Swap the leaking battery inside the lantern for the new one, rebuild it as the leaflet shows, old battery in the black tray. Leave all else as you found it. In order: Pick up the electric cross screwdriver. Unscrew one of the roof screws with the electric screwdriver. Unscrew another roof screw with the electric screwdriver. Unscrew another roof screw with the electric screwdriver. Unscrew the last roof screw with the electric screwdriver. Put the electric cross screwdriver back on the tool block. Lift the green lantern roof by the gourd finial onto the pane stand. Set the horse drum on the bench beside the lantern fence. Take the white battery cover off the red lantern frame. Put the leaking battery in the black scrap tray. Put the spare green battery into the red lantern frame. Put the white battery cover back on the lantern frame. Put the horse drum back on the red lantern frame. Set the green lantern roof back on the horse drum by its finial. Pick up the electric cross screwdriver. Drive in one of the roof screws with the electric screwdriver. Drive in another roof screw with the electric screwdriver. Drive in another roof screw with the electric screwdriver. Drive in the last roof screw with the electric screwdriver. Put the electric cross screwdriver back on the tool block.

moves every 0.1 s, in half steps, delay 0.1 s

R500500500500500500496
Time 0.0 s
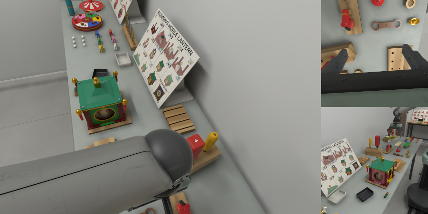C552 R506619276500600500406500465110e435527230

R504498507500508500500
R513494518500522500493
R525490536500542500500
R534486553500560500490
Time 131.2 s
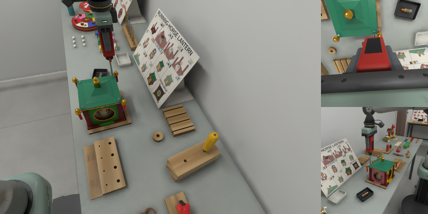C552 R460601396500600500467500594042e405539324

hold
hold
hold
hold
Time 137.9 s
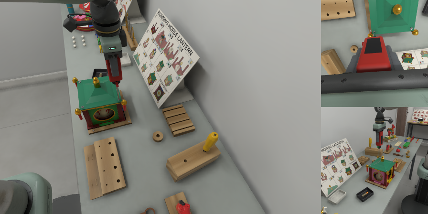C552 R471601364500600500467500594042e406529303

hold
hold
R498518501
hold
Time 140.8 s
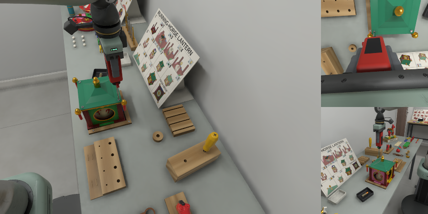C552 R471602364500600500460500592042e406529303

R500482500
R500474500
R502470499500502500500
R506472495
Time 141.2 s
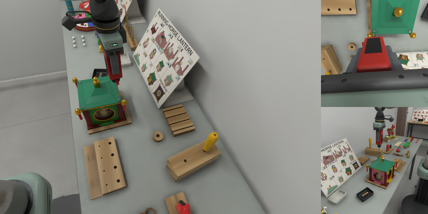C552 R471598365500600500459500591042e406529302

R512478490
R524492479
R537504469
R556514455500498500500
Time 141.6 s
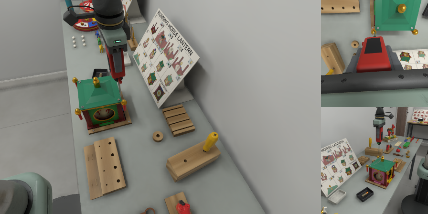C552 R475595361500600500459500591042e407529302

R572520442
R582522433499496498500
R585522431499496498500
R585522431500498500500
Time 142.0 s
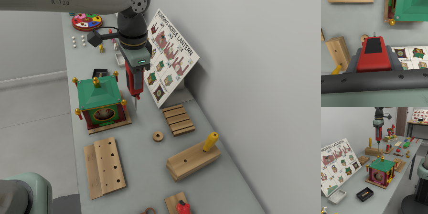C552 R491599348500600500457500590042e412530303

R587524429500498500500
R587524429500496500500
R587522429499496498500
R587522429
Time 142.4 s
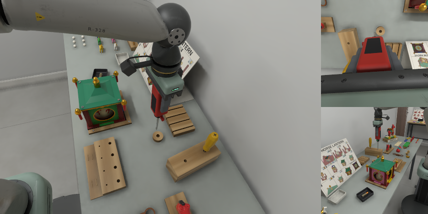C552 R510605333499600500455500589042e422534308

R585524431500498500500
R578522437500496500500
R569518445
R549512462
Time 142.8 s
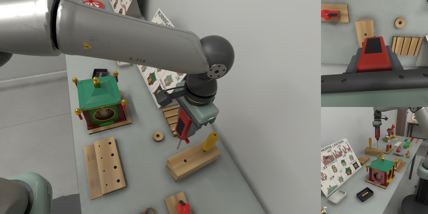C552 R528610318499600500453500588042e437541309

R531508474
R514502488
R505498496
R500498500
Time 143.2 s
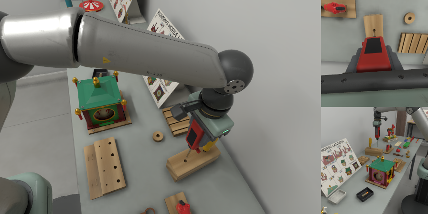C552 R534612313499600500453500588042e444544309

hold
hold
R499516498
R499534498e502506512
R500548500500498500500
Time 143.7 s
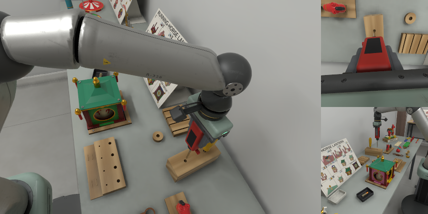C552 R534615313499600500453500588042e444544309

R500554500
R500562497
R499568498
R500556500
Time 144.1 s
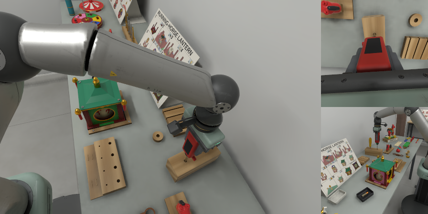C552 R534628313500600500452500588042e446547311

R500538500
R500518500
hold
hold
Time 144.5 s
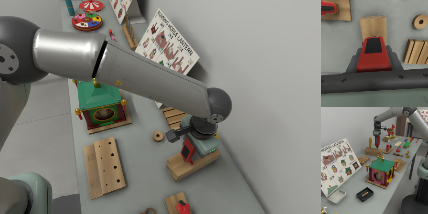C552 R534635313500600500452500588042e448549313

R499500498500500500524
hold
hold
hold
hold
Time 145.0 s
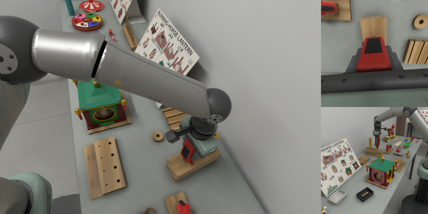C552 R534635313500600500452500588042e448549313

hold
hold
hold
R501482502
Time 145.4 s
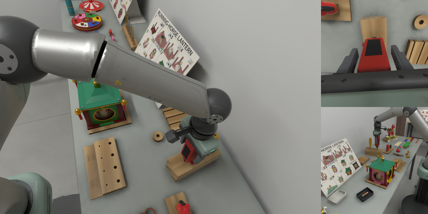C552 R534635313500600500452500588066e448549313

R501458502
R500432500
R500416500
R499408498
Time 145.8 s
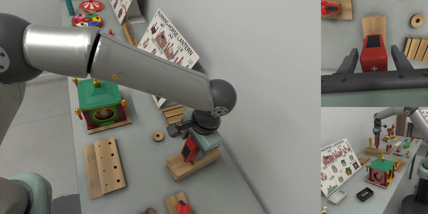C552 R534627313500600500452500588066e446547311

R499412498
R500432500
R500456500
R501478502
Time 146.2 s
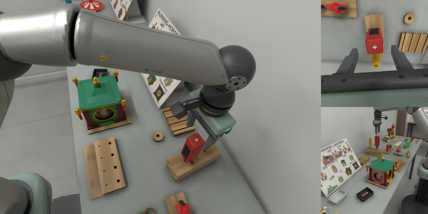C552 R534608313500600500452500588066e444544308

hold
hold
hold
hold
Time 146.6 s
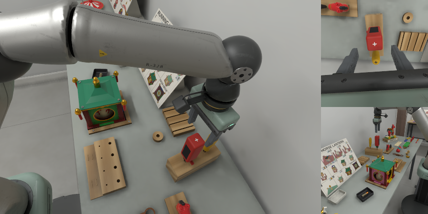C552 R534605313500600500452500588066e444544308

hold
hold
hold
hold
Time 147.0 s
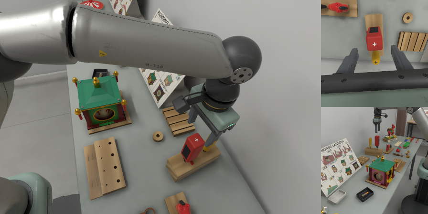C552 R534605313500600500452500588066e444544308

hold
hold
hold
hold
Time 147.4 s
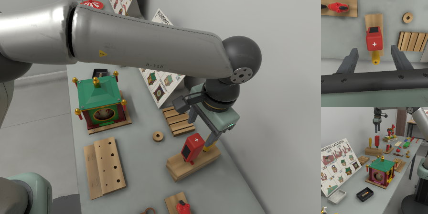C552 R534605313500600500452500588066e444544308

done
